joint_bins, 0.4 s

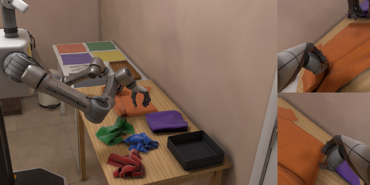R joints 54 29 -61 94 27 -78 67, 715 -50 843, 0 0 -100, 100 6 0, 34, tips 14 26 134, 25 76 135, 7 76 135, -11 76 131. L joints 19 19 -23 112 5 -80 30, 643 202 818, 14 0 -99, -99 6 -14, 0, tips 18 -47 132, 24 -62 135, 7 -62 134, -11 -59 131. Torso joints 699. Base. Camera 180 -1642 1747, 28 85 -44, 95 -30 4

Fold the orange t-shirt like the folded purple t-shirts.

128 128 128 128 128 128 128 84 128 128 128 128 128 128 128 128 128 128 128 128 143 133 134 122 153 105 120 0 128 128 128 128 128 128 128 128 128 128 128 128 128 128 128 128
